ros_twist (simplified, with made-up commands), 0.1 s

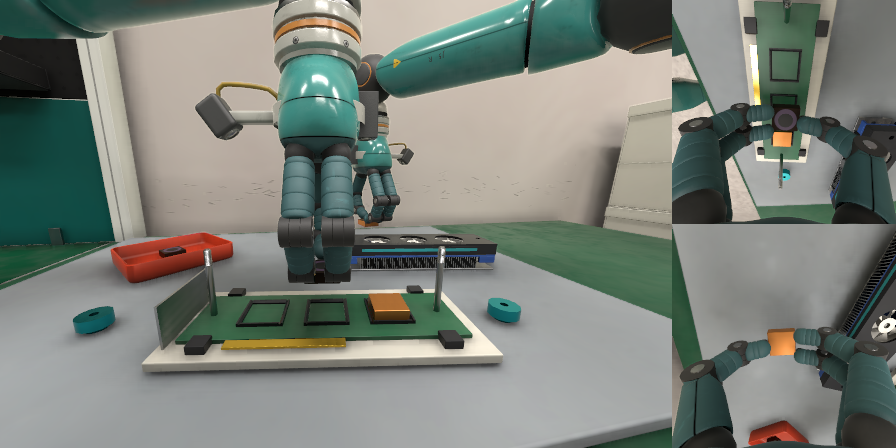R 621 -73 53, 1 0 -100, -94 -34 -1, 22, tips 0 -22 130, 12 17 131, -12 17 131. L 374 4 62, -1 -1 -100, 100 -1 -1, 22, tips 0 22 130, 12 -18 131, -12 -18 131. Base. Camera 188 -2 139, 98 -2 -20, -2 -100 0

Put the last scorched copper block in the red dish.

right_twist: {linear: {x: -0.169, y: 0.052, z: 0.040}, angular: {x: 0.00, y: -0.03, z: -0.24}}
right_gripper: {position: 0.008}
right_thumb: {thumb_x: 0.000, thumb_y: 0.000, thumb_z: 0.000}
right_index: {index_x: 0.000, index_y: 0.000, index_z: 0.000}
right_middle: {middle_x: 0.000, middle_y: 0.000, middle_z: 0.000}
left_twist: {linear: {x: 0.072, y: 0.100, z: 0.077}, angular: {x: 0.04, y: -0.04, z: -0.31}}
left_gripper: {position: 0.008}
left_thumb: {thumb_x: 0.000, thumb_y: 0.000, thumb_z: 0.000}
left_index: {index_x: 0.000, index_y: 0.000, index_z: 0.000}
left_middle: {middle_x: 0.000, middle_y: 0.000, middle_z: 0.000}
cmd_vel: {linear: {x: 0.000, y: 0.000}, angular: {z: 0.00}}
